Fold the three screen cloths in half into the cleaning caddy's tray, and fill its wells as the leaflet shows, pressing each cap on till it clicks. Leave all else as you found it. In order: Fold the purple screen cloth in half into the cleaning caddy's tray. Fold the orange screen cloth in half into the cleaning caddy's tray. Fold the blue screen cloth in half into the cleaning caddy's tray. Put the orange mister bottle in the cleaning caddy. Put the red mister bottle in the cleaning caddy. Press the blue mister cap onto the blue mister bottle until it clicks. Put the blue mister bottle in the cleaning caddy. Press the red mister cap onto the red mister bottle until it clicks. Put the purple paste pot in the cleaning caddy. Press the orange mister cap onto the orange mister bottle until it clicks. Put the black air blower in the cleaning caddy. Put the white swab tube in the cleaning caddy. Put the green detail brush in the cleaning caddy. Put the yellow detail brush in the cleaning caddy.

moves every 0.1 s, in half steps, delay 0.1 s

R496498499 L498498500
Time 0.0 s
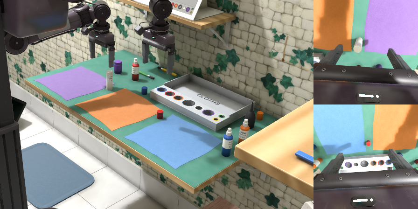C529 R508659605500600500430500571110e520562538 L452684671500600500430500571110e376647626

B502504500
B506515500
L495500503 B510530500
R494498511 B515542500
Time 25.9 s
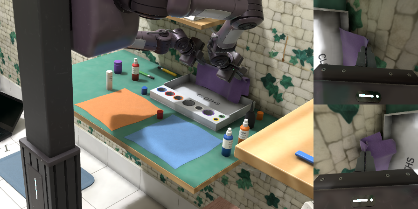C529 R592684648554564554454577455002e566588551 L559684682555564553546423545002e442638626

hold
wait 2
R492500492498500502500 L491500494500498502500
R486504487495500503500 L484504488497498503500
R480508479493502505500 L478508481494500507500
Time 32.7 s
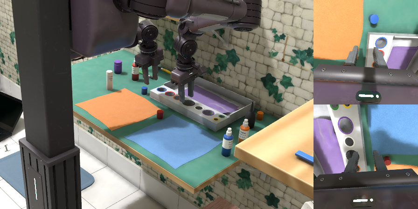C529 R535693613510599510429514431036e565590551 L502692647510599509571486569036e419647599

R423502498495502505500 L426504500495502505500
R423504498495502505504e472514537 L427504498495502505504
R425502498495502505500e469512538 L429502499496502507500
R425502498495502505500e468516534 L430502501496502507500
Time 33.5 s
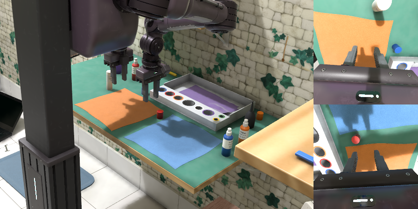C529 R502695614502600502426503433040e552597566 L470695648502600502574497567040e410645580

R450540495 L449540497
R466554497 L466554497498500502500
R480554496 L480554496500500502500
R489550495 L489550495
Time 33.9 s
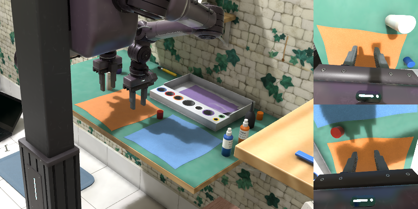C529 R492705613500600500425500434040e544604570 L460705648500600500575500566040e407643576

R495542497 L493542496
R498532498500500500500 L498532498
R498522498 L500522498
R498514498 L500514498
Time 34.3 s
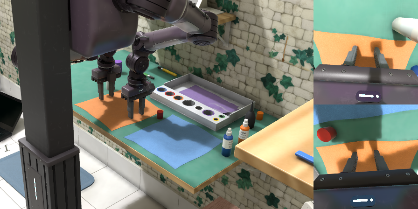C529 R491713613500600500425500434040e540609570 L459714648500600500575500566040e404643578

R500508498 L500506498
hold
hold
R501504496500500500495 L500504498500500500495
hold
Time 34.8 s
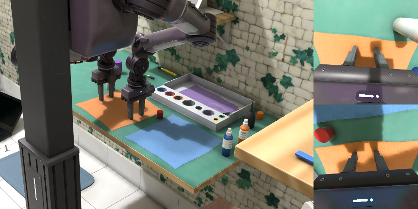C529 R491714613500600500425500434040e539610570 L459714648500600500575500566040e404643579

R501504496500500500495 L499504496500500500495
hold
hold
L500504498
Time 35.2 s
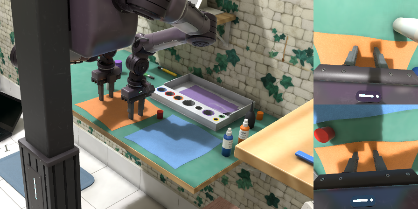C529 R490714613500600500425500434036e539610570 L459714648500600501575500566036e404643579

R500504498500500500492 L500504498498500500492
hold
hold
hold
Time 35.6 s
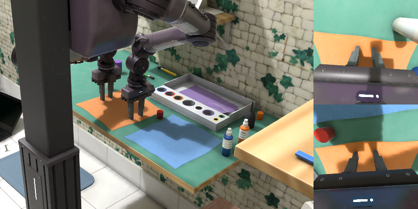C529 R490714613500600500425500434035e539610570 L459714648500600500575500566028e404643579

hold
hold
R501504496500500500494 L499504496500500500494
hold
hold
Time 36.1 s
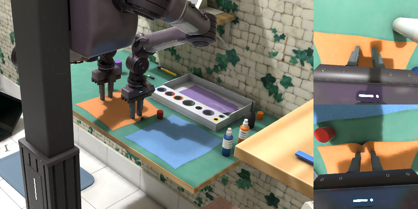C529 R490714613500600500425500434024e539610570 L459714648500600500575500566028e404643579

hold
hold
hold
R501504496500500500493 L499504496500500500493
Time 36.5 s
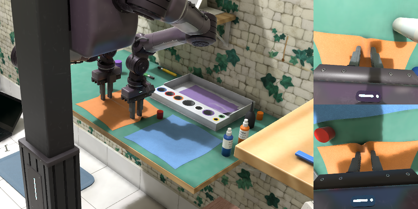C529 R490714613500600500425500434024e539610570 L459714648500600500575500566023e404643579

hold
hold
R501504496500500500504
hold
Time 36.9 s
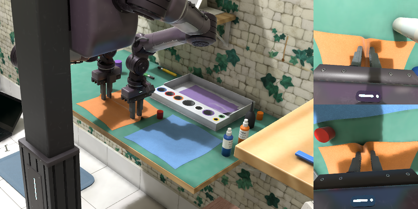C529 R490714613500600500425500434017e539610570 L459714648500600501575500566017e404643579

hold
R501504496500500500493 L498504498498500500494
hold
R501504496500500500493
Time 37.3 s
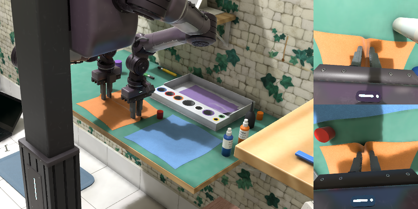C529 R490714613500600500425500434018e539610570 L459714648500600500575500566017e404643578

hold
hold
hold
R501504496500500500495 L499504496500500500496
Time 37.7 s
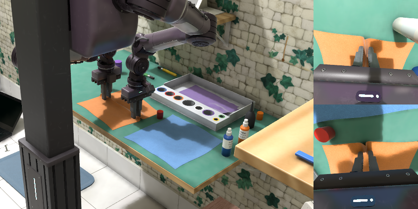C529 R490714613500600500425500433012e539610570 L459714648500600500575500566011e405643578

hold
L498504498500500500503
hold
L498504498500498502495
hold
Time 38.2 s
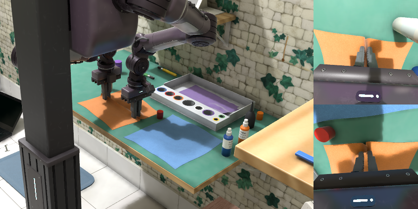C529 R490714613500600500425500433009e539610570 L459714648500600500575500566006e404643578

L498504498500500500500
hold
hold
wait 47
R501496494 L499496496
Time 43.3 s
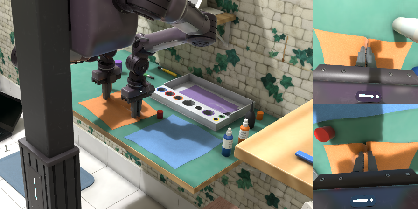C529 R490714613500600500425500433009e539610570 L459714648500600500575500566002e404643579

R501484494 L499484496
R503470497502500498500 L498468498502500498500
R503460497503502497500 L498456498503500497500
R501452494503502497495e510474508 L498450498503500497500
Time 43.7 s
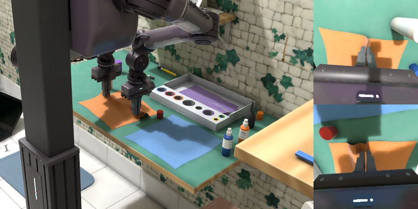C529 R491710613501600501425501433004e541608569 L459710648501600501575499566002e404643577

R501448496503500497500 L500450498
R502448498503498497500 L502450498503500497500
R504450499503498495500 L505450497505500495500e501494484
R508452500506500493500e510466510 L507450497508498493500e495494485
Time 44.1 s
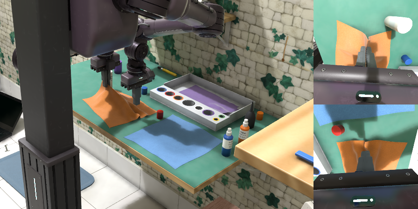C529 R491699613503600503426505433000e544603570 L459699648504600503575495566002e407642572

R506468499505500495500e506472510 L505468497e497498493
hold
hold
R500500498 L500498498
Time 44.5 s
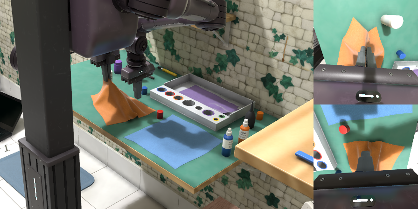C529 R492693613506600506426509434000e545598572 L460693648506600506574492567002e406641570

hold
hold
R497502497500500500510 L498506498
R494508499500502502517 L496514499500502502500
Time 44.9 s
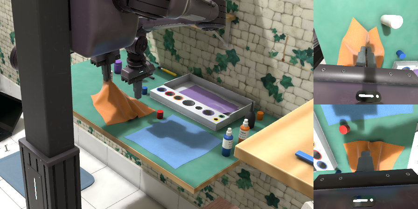C529 R492693613506600506426509434000e545598572 L460693648506600506574492567002e406641570

R490516500 L493522503
R488522499497502503530 L495528503498502502500
R486526499495504503500 L493532503497504503500
R486526499497504503522 L493534503497504503500
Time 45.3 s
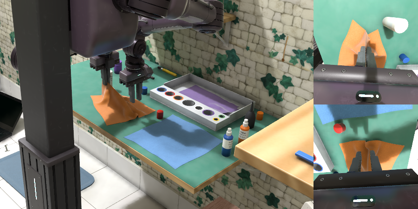C529 R490698614504600504424506435028e543600572 L459699649504600504575494566002e406641571

R484526499497502503500 L491534502497504503500
R484524499497502503512 L491532502497504503500
R486524497497504503500 L493532505497502503500
R488522499497504503505 L493530503497502503500
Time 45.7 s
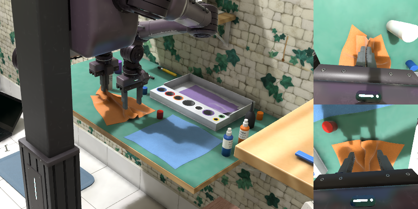C529 R486704614502600501423502436055e540604573 L457707650502600501577498563002e406642574

R490518500 L496522501
R493512496500502502500 L496514501500502502500
L496508499
R500500498
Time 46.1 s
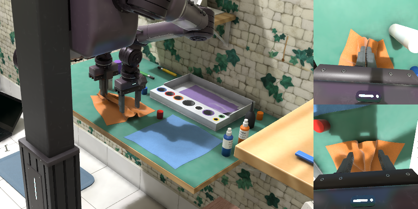C529 R484707614500600500422500438060e537607573 L456712651500600500578500562002e406643577

L501500496
hold
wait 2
R499498496
R499496494 L499500496
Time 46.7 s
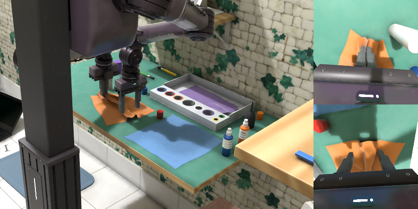C529 R484707614500600500421500438060e537607573 L456712651500600500578500562002e406643577

hold
hold
hold
R500506498500502500492
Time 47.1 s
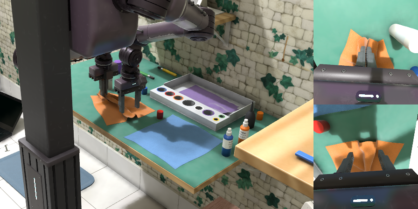C529 R484707614500600500421500438060e537607573 L456712651500600500578500562002e406643577

R498512498500504500487
R497514497500504500500
R497514497
R498516498
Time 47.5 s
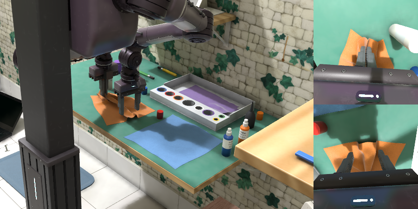C529 R484710614500600500420500440054e536608573 L456712651500600500578500562002e406643577

R498516498502502500500
R500516498
R503516497
R503514495
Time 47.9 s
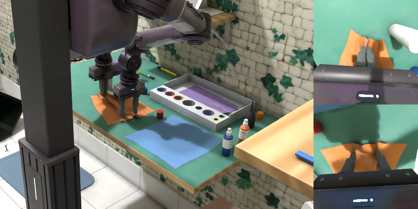C529 R483713614500600501419500441047e535610572 L456712651500600500578500562002e406643577

R501510496
hold
R500504498500500498497
hold
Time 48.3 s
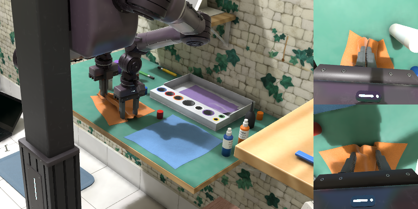C529 R484714614500600500419500441047e535610572 L456712651500600500578500562002e406643577

hold
hold
hold
hold
R502504498500500500493
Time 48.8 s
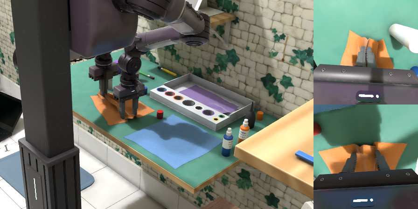C529 R484714614500600500420500441044e534611572 L456712651500600500578500562002e406643577

hold
R504504499502500498500
hold
R504504499502500498490
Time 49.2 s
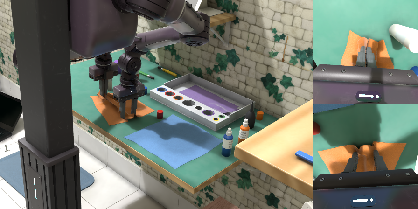C529 R483714614499600499420499440037e534611572 L456712651500600500578500562002e406643577

R504504499502500498490
R506504499500500498503
hold
R506504499502500498494
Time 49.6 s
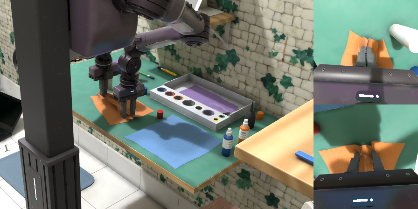C529 R483714614499600499420499440028e534611572 L456712651500600500578500562002e406643577

hold
R506504499500500498494
R505504497500500498500
hold
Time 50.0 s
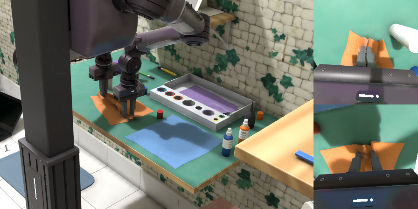C529 R483714614499600499420499440023e534611572 L456712651500600500578500562002e406643577

hold
R506504499500500498490
R506504499500500498490
hold
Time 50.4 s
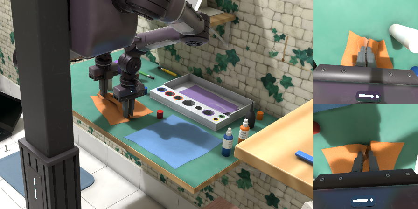C529 R483714614499600499420499440013e534611572 L456712651500600500578500562002e406643577

hold
R507504497502500498495
hold
hold
hold
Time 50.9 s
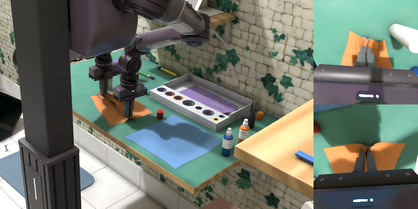C529 R483714614499600500420499440007e535611572 L456712651500600500578500562002e406643577

R505504497500500498495
hold
hold
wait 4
R505494497 L500494498
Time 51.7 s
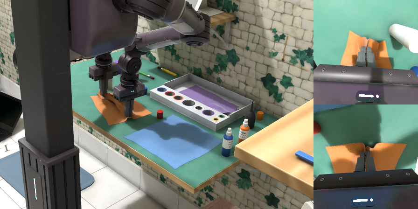C529 R483714614499600500420500440002e535611572 L456712651500600500578500562002e406643577

R505484497501500496500e505486507 L500486498500500498500
R503468497 L500474498
R503454497502498498500 L499464496502500498500
R502448498503496497500 L499460496503500497500e499494485
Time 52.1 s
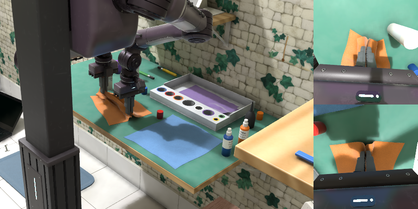C529 R484709614501600501420501440002e536608573 L456708651501600500578499562002e407643575

R503446497503496497500 L498458498503500497500e501494486
R507446497503498495500 L503452497505500497500e503496488
R513446499504498493500 L505448497507498495500e503496486
R516448499506496491500e514458509 L511448494508496492500e504494482
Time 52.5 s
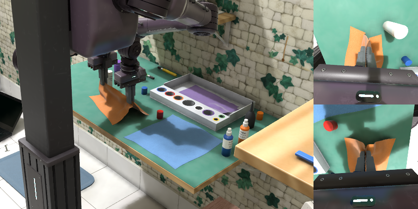C529 R485698614504600504421506438002e540603574 L456698651504600504578495563002e407642572

R523450499508494490500e515444514 L518448494508496490500e498492483
R527452498511494488500e514438513 L522450493511496488500e489490485
R529454496511494488500e512436513 L524454491511494486500e485490486
R533456497511494486500e510434510 L524456491511494486500e482492490
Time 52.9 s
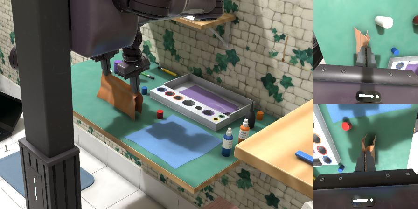C529 R491687614512599511425516436002e543592576 L460687650512599511575484564002e406640567

R533456497511494486500e504434509 L526456491513494486500e479492493
R531456499511494486500e500434508 L526456491513494488500e474492496
R529460498511494488500e499438506 L522460493511496488500e475494503
R523468497508494490500e500456502 L516470493508496490500e481496504
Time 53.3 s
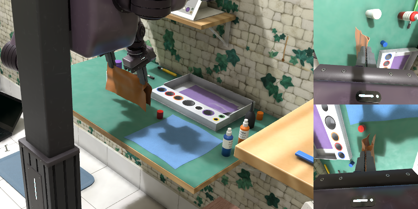C529 R498677614521596520430529434002e544577578 L466677648520596520570471566002e401638566

R515478497506496493500e502478498 L511480494506496493500e485498505
R509488498e502490500 L507488495
hold
hold
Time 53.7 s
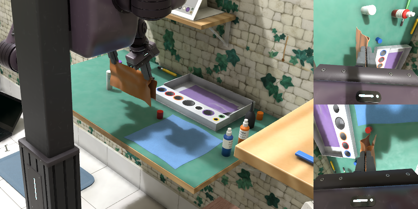C529 R501673614524594524433534434002e544571578 L468673647524594524567466566002e397637567

hold
hold
hold
hold
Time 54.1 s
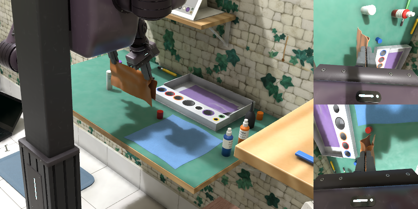C529 R501673614524594524433534434002e544570578 L468674648524594524567466566002e397637567

hold
hold
hold
hold
